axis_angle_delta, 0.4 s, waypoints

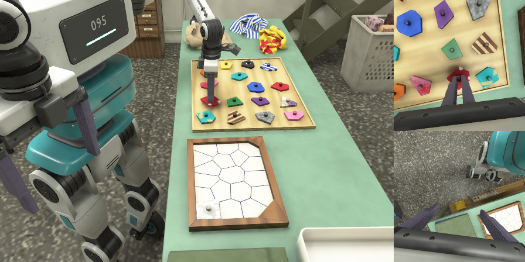R 300 -300 310, 0 0 -100, 0 100 0, 128. L 247 389 43, 0 0 -100, 40 -92 0, 13. Base. Camera 662 -503 687, -36 68 -64, 89 46 -2

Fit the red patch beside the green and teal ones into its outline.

right position: 0.0 0.0 0.0
left position: 5.1 -5.7 4.5; rotation: 0.00 -0.01 1.00 23.2; gripper: 0.0
base: 0.0 0.0 0.0
